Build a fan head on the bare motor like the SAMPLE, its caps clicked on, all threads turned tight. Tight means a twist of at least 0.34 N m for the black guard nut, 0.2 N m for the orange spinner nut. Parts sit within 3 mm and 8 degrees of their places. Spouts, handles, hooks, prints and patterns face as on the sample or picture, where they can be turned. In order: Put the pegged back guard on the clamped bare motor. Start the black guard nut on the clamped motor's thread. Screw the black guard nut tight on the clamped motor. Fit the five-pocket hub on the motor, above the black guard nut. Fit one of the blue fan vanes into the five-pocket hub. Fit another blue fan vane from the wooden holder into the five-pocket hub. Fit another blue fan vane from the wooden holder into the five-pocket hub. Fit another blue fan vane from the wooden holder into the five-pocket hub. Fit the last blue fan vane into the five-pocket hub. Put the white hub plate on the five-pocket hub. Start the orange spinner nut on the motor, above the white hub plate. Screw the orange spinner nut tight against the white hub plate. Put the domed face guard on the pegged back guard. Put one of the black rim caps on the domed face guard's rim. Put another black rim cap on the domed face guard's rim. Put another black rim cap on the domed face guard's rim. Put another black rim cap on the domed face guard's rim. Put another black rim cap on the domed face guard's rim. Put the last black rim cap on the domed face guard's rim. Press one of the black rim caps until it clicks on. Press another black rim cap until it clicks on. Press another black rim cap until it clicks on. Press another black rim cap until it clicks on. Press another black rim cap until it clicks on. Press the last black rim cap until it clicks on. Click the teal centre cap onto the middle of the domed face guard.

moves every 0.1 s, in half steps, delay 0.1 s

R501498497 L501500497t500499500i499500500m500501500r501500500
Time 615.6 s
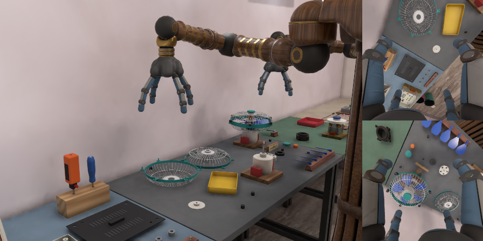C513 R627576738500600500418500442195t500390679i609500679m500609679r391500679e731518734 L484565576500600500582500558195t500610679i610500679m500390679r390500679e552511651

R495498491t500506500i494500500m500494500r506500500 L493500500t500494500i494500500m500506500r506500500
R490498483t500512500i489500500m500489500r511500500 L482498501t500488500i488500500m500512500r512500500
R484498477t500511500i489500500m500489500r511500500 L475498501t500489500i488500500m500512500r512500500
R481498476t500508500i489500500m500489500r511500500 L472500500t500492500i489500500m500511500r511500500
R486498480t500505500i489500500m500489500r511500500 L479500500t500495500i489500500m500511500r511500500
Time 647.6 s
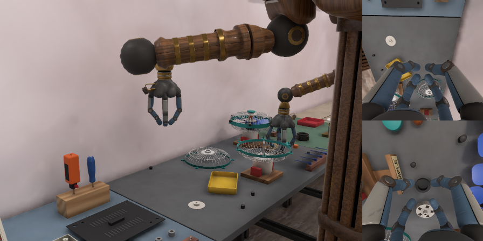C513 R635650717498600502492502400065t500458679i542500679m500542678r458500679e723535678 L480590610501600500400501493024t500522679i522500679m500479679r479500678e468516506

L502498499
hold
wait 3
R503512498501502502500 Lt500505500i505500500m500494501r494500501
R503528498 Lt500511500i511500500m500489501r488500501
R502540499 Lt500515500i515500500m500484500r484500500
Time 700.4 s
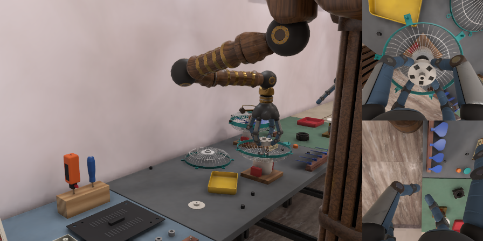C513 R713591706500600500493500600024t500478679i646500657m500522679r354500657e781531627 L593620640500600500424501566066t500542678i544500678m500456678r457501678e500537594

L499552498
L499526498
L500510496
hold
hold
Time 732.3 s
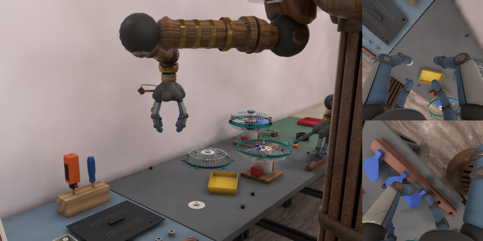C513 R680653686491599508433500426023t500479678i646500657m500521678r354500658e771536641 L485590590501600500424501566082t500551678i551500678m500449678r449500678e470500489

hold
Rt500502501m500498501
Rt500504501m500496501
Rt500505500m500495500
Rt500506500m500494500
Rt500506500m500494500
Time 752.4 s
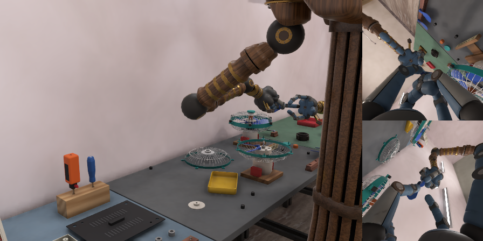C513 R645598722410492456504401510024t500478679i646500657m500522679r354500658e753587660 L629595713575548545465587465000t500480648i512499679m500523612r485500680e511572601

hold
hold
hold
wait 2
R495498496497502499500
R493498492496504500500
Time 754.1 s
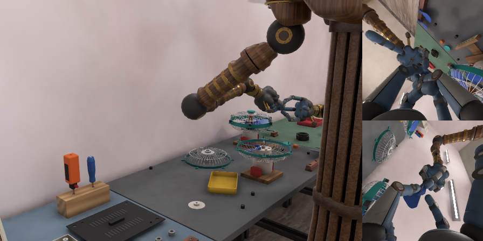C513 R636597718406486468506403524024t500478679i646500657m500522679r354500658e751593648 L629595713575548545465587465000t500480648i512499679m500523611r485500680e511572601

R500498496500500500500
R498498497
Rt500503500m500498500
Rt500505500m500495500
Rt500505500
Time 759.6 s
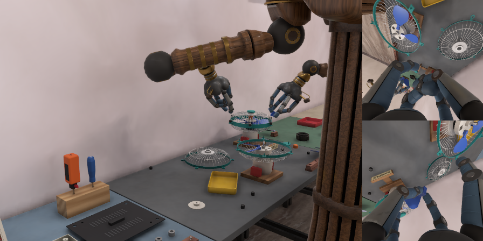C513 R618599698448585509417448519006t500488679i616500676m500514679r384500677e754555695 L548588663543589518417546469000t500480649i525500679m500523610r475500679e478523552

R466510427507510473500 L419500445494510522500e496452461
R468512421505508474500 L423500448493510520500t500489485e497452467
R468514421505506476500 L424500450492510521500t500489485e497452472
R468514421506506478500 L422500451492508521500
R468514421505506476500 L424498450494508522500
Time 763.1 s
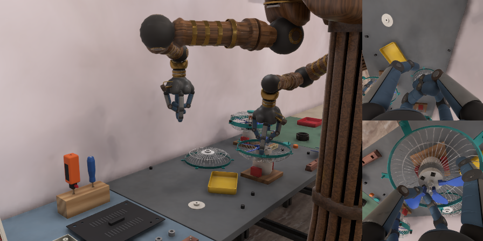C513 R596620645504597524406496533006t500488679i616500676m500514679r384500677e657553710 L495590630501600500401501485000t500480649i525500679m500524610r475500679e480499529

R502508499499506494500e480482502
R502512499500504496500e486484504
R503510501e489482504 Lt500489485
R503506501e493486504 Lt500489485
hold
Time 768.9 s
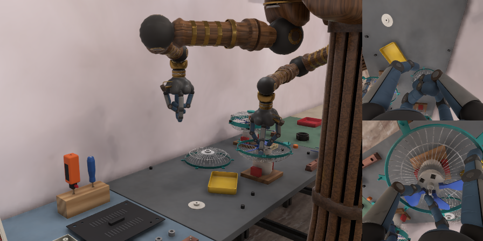C513 R595624646506598516406500533020t500480678i638500665m500520678r357500660e654541715 L495590630501600500401501485000t500480647i525500679m500523610r475500679e480499529

R503496501i511500490r497500497
Ri509500492
Rr496500496
Ri502500498r497500497
Rt500504500m500496500 Lt500489485
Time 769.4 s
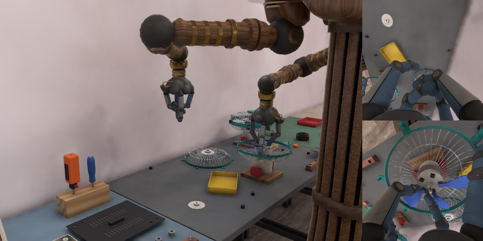C513 R595624646504599512406500533020t500480678i647500657m500520678r357500660e659541717 L495590630501600500401501485000t500480648i525500679m500524609r475500679e480499529

hold
Rt500504500i501500499m500496500
R502498499t500504500m500496500 Lt500489485
Rt500504500m500496500
Rt500504500m500495500
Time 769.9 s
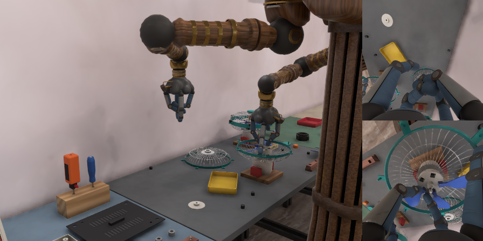C513 R595624646504599512406500533008t500486679i644500659m500514679r358500661e659541717 L495590630501600500401501485000t500480647i525500679m500523610r475500679e480499529

Rt500504500m500495500
Rt500499500m500497500
Rt500503497i501500499m500495496r497500497 Lt500489485
Rt500505496i498500501m500493495r500500499
R503504498t500507497i497500503r501500501
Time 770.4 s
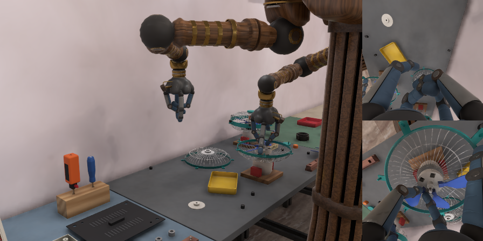C513 R595624646504599512406500533000t500489677i642500661m500509677r359500662e659541717 L495590630501600500401501485000t500480648i525500679m500524609r475500679e480499529

R503508498t500504499i497500502m500495498r501500501
R504508500t500504499i498500501m500495498r501500500 Lt500489485
R503508501499500498500t500504498i497500502m501494497r503500502
Rt500505497i492500506m501493496r504500503
Ri492500506m501492496r508500505
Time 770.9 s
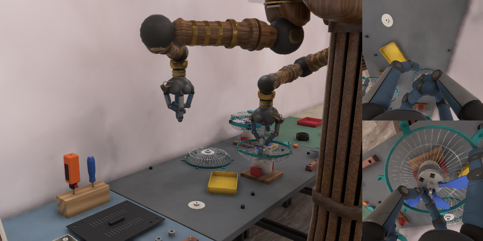C513 R595624646504599511406500533000t500491677i637500665m500507676r363500665e659541717 L495590630501600500401501485000t500480647i525500679m500523610r475500679e480499529

Rt500506496i492500505m500491495r508500505 Lt500490486
Rt500507496i494500504m500490494r508500505
Ri494500504r508500505 Lt500489485
Ri493500504r508500505
R505506497t500504497i497500502m501492495r504500502
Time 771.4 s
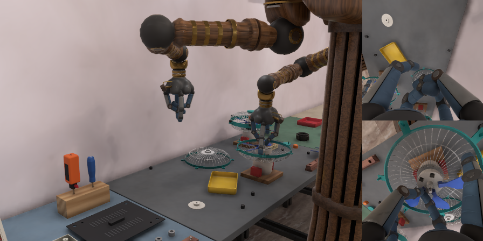C513 R595624646505599511406501533000t500492676i626500673m499507676r375500673e659541717 L495590630501600500401501485000t500480648i525500679m500523610r475500679e480499529

R505502497t500498500i508500495m501500499r492500495 Lt500489485
R502492496t500490502i518500487m501511502r480500487e494490501
R502478496t500487503m501515503r480500486
R514464501500496500500i512500490m500513503r487500490
R536452514500488500500i509500493 Lt500490486
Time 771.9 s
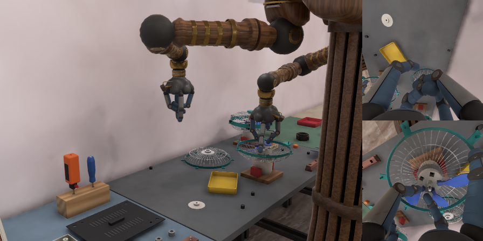C513 R596620646505599511405501532020t500480679i640500662m500519678r359500662e659539717 L495590630501600500401501485000t500480648i525500679m500523610r475500679e480499529

R563456532498478501500r495500496
R588482551498470501500e600452541 Lt500489485
R603510560497466499500e622452538
R605524561497464499500r498500498e630454528
R604528559499464498500e632454520 Lt500489485
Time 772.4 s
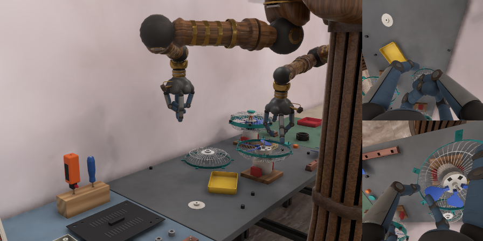C513 R619617659501599510400500505024t500478679i646500657m500522679r356500659e687527727 L495590630501600500401501485000t500480647i525500679m500523610r475500679e480499529

R603530558500464500500e629444510
R603532558500464500500r497500497e627436502
R606532558500464500500e622434491
R608532557500466500500e617432482 Lt500490486
R607532556500466500500e604430476
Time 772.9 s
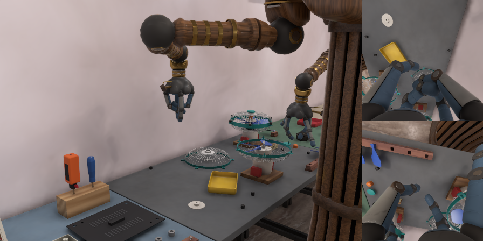C513 R644625674497599510404500473024t500478679i646500657m500522679r356500660e716514727 L495590630501600500401501485000t500480648i525500679m500524609r475500679e480499529

R606532554500464500500e595428472 Lt500489485
R606532554502464499500e582430470
R604530550502466499500
R597530547500470500500e588462456 Lt500489485
R590530542500472500500e616500437
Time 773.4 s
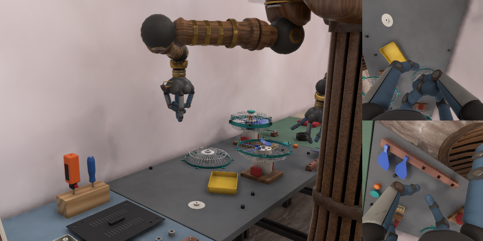C513 R672634688494599509418500443024t500478679i646500657m500522679r356500660e742495719 L495590630501600500401501485000t500480647i525500679m500523610r475500679e480499529

R589536541503472501500e624524423
R582540537503474501500e606532424
R557538527503482501500e573534443 Lt500490486
R531528517502490499500e537530469
R510516506e515524486 Lt500489485
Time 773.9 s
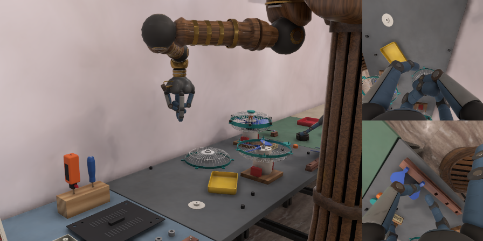C513 R692644697491599508432500426024t500478679i646500657m500522679r356500660e770499700 L495589630501600500401501485000t500480648i525500679m500524609r475500679e480499529

R500504500500498500500
hold
Lt500489485
hold
hold
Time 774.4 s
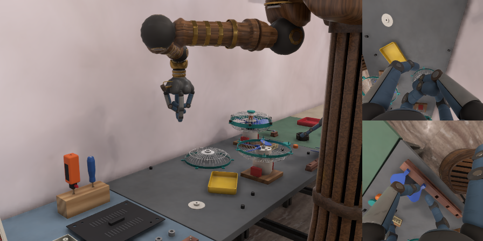C513 R692645698491599508433500425024t500478679i646500657m500522679r356500660e772502698 L495590630501600500401501485000t500480647i525500679m500523610r475500679e480499529

hold
Lt500490486
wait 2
Lt500489485
Lt500490487i501500500m500502505r499500500
Lt500503504i517500506m500495519r483500505
Lt500536528i559500508m500459561r441500507
Lt500589539i586500498m500409575r414500498
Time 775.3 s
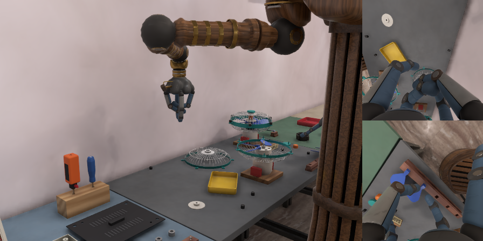C513 R692645698491599508433500425024t500478679i646500657m500522679r356500660e772502698 L495590630501600500401501485000t500481648i529500680m500523611r471500681e480499529

Lt500609522i594500477m500384558r406500477
Lt500586502m500410518r439500476
Lt500546492i530500482m500443494
Li509500493r486500489
Li507500494r490500492
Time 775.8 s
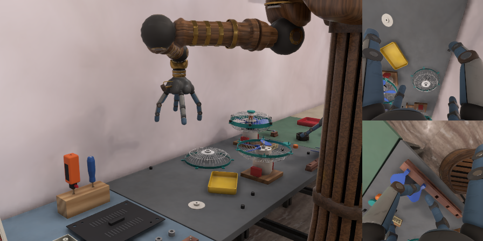C513 R692645698491599508433500425024t500478679i646500657m500522679r356500660e772502698 L495590630501600500401501485181t500605681i637500665m500404683r364500666e480499529

Lt500500499i507500493m500497498
R502504499 Lt500487500i506500495m500505500
R500512500 Lt500483500m500511500
R497522499e502532496 Lt500488500m500512500
R497530499e505542492 Lt500495499m500511499
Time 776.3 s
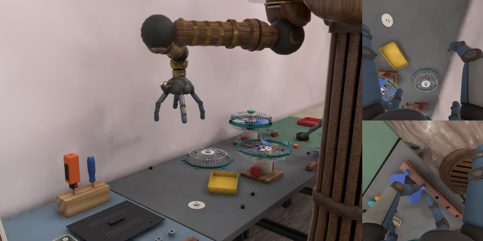C513 R692647698491599508433500425024t500478679i646500657m500522679r356500660e772505698 L495590630501600500401501485175t500595679i647500657m500400679r354500657e480499529

R498528501e505538492 Lt500498500m500511500
R500520500 Lt500497500m500512500
R500510500 Lt500494500m500512500
Lt500492500m500512500
Lt500492500m500512500
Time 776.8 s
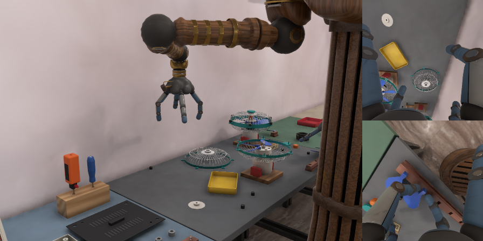C513 R691653699491599508433500425023t500479679i646500657m500522679r356500660e773511697 L495590630501600500401501485150t500588679i646500657m500419679r354500657e480499529

Lt500492500m500512500
Lt500493500m500512500
Lt500492500m500512500
Lt500492500m500512500
Rt500499500 L501498497t500492500m500512500
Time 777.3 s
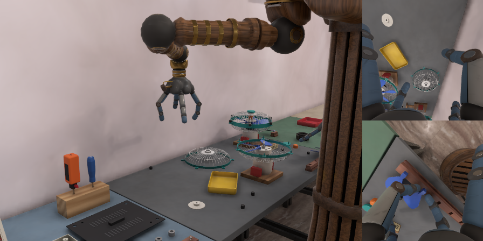C513 R691653699491599508433500425024t500479679i646500657m500522679r356500660e773511697 L495590630501600500401501485119t500575679i646500657m500437679r354500657e480499529

Lt500489500m500512500
Lt500488500m500512500
Lt500488500m500512495
Lt500487500m500512490
Lt500487499m500511487
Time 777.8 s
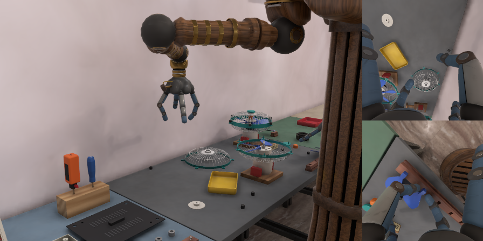C513 R691653699491599508433500425024t500478679i646500657m500522679r356500660e773511697 L495590630501600500401501485082t500558679i646500657m500456676r354500657e480499529

Lt500487495m500512489
Rt500501500 Lt500487490m500511494
Lt500490489m500504497
Lt500489489m500504499
Lt500489493
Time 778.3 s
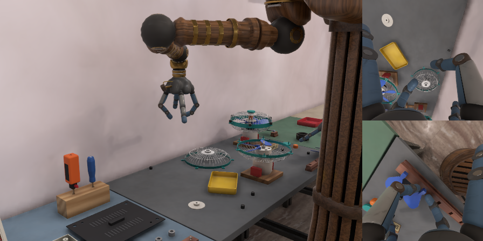C513 R691653699491599508433500425023t500479679i646500657m500522679r356500660e773511697 L495590630501600500401501485047t500537668i646500657m500470663r354500657e480499529

Rt500499500
Lt500500502i499500501m500505497r501500501
Lt500508504i499500500m500501500r501500500
Lt500502499
Lt500498497i501500499r499500499
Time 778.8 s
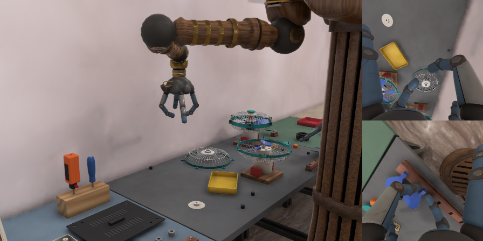C513 R691653699491599508433500425024t500478679i646500657m500522679r356500660e773511697 L495590630501600500401501485038t500532666i645500658m500475662r355500658e480499529

Rt500503500m500497500r498500498 Lt500493496m500503499r499500499
Rt500505500m500495500 Lt500489494i501500499m500512492r503500503
Lt500498500i503500497m500499500r500500501
Rt500505500m500495500 Lt500501502i504500496
Rt500505500m500495500 Li505500496r499500499
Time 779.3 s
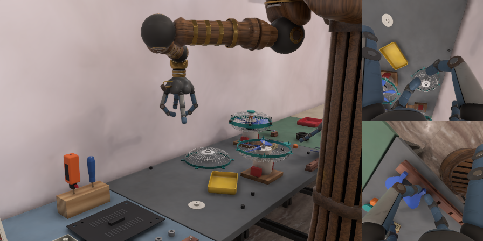C513 R691653699491599508433500425016t500482679i646500657m500518679r357500661e773511697 L495590630501600500401501485024t500524660i641500662m500480659r355500659e480499529

Rt500505500m500495500
Rt500505500m500495500 Li504500496r498500498
Rt500503498i499500501m500495497 Li501500498
Rt500506495i496500503m500490493r500500499 Li501500499
Rt500510493i492500507m500485490r504500504
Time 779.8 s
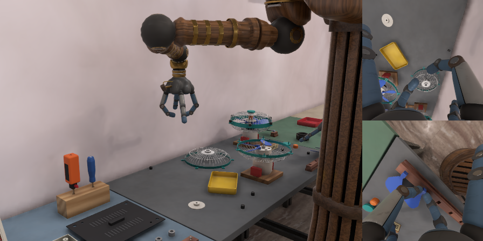C513 R691652699491599508433500425008t500487679i646500658m500514679r358500661e773511697 L495590630501600500401501485034t500527663i645500658m500473662r356500659e480499529

R501498497i492500506r507500506
R501490497i492500506r507500505e508506490
R502482499i492500506r507500505e516502484
R501470497i492500505r507500505e522498478
R499456498i492500505r507500504e528496469
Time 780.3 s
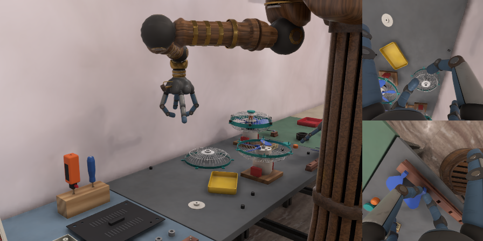C513 R691651698491599508433500425006t500487678i635500667m500513678r367500668e775511695 L495590630501600500401501485034t500527663i646500657m500473662r356500659e480499529

R494436490502494499500i492500505r505500503e535496461
R482422481501482497500i492500505e520482479
R449430465500460496500i492500504r505500502e469468539
R417444454500440493500e416466594
R400456448499430491500i496500502r505500502e394490604
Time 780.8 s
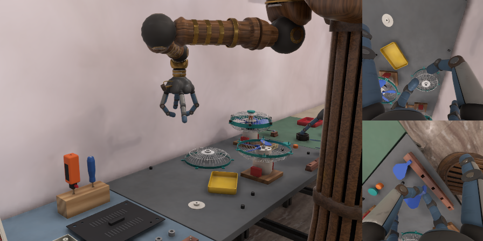C513 R686634694491599507446501416006t500487678i622500674m500513678r375500673e778507691 L495589630501600500401501485034t500527663i646500657m500473662r356500659e480499529

R397462442497426490500i496500502r506500503e405538579
R400466440496426493500e421580551
R404468438497428495500e426606536
R406466439496430498500e402576546
R407466441495430499500e370524563
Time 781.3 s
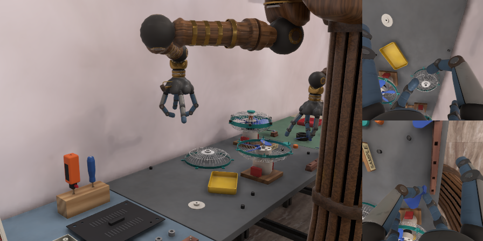C513 R658624679497600501511501401006t500487678i616500677m500513678r383500677e754519710 L495590630501600500401501485034t500527663i646500657m500473662r356500659e480499529

R404468443495428499500e348490569
R401468442495428499500e337482558
R404466438493428500500e340482543
R407464436491428501500
R409464433492428502500
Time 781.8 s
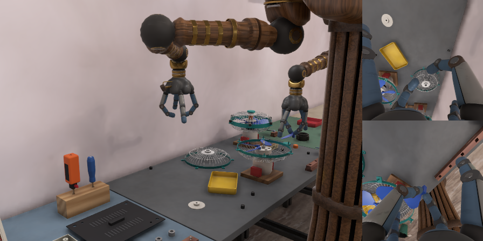C513 R629614662501600494577495436006t500487678i616500677m500513678r383500677e704518728 L494590630501600500401501485034t500527663i646500657m500473662r356500659e480499529

R409464435490428503500
R409466435490428503500
R409468435490428506500
R411480432488430507500
R421500433490436506500
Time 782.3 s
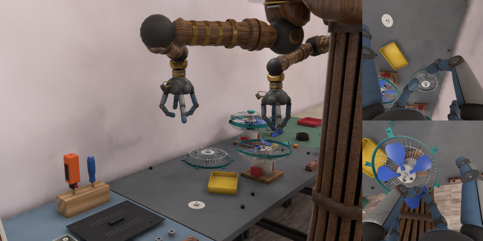C513 R603605643505599488600495500006t500487678i616500677m500513678r383500677e666514726 L495590630501600500401501485034t500527663i646500657m500473662r356500659e480499529

R453540448493456504500e427530474
R486572469496480505500e467546480
R503568485e494544490
R508546493
R508522498
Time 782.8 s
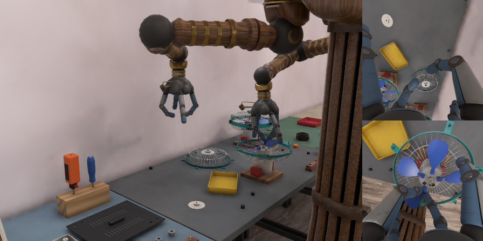C513 R594616633507599485596497528006t500487678i616500677m500513678r384500677e655522721 L494590630501600500401501485034t500527663i646500657m500473662r356500659e480498529

hold
R502498499500500500500
hold
hold
hold
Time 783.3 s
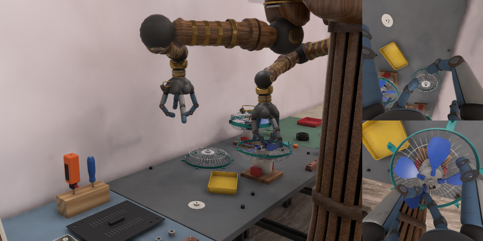C513 R595619633507599484596498528006t500487678i616500677m500513678r384500677e655524721 L495590630501600500401501485034t500527663i646500657m500473662r356500659e480499529

hold
hold
hold
R503506498499502503500
R503512498498504504500
R504514500498502504500
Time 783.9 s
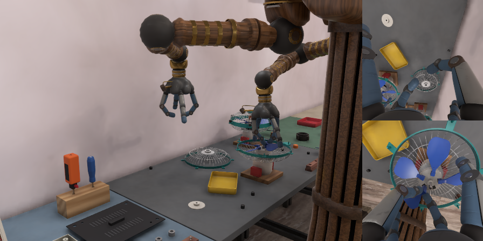C513 R595619633506599484596498527006t500487678i616500677m500513678r384500677e656524721 L495590630501600500401501485034t500527663i646500657m500473662r356500659e480499529

R504514500
hold
hold
hold
R503506498
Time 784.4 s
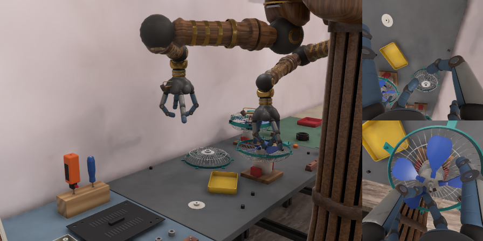C513 R595622633504598483596500526006t500487678i616500677m500513678r384500677e658527721 L495590630501600500401501485034t500527663i646500657m500473662r356500659e480499529

R504512500500498500500
R504512500m500487493r501500500
R503508501500498500500
R502504499
hold
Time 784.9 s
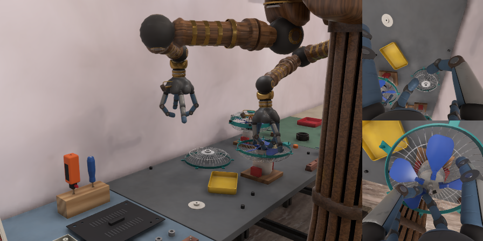C513 R595625633505598483596500528006t500487678i616500677m500513678r385500677e658528720 L495590630501600500401501485034t500527663i646500657m500473662r356500659e480499529

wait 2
Rt500505497m500493496
Rt500501500m500499500
Rt500499500m500501500
Rt500498500m500502500
Rt500498499m500502499
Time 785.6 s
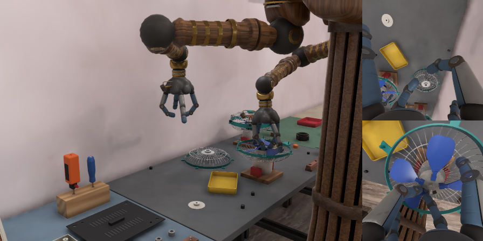C513 R595625633505598483596500528009t500486679i616500677m500515679r385500677e658528720 L495590630501600500401501485034t500527663i646500657m500473662r356500659e480499529

Rt500497499m500503499
Rt500494500i512500493m500506500r487500494
Ri517500491r480500489
Ri523500486r477500486
Ri516500489
